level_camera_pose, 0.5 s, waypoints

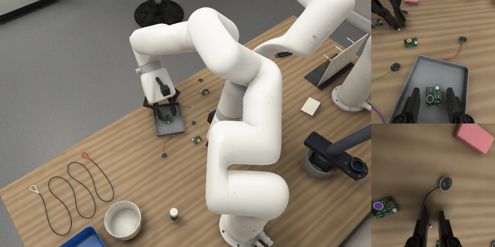R 111 868 493, -13 98 -12, -74 -18 -65, 16. L -61 863 626, 32 70 -64, -90 0 -44, 40. Camera 1696, 1 83 56, 100 -1 0
R528717373487598488426482435016 L485716406532570436410500456040

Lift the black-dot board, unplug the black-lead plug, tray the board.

R528716373487598488426482435016 L485713406532571437410500456040
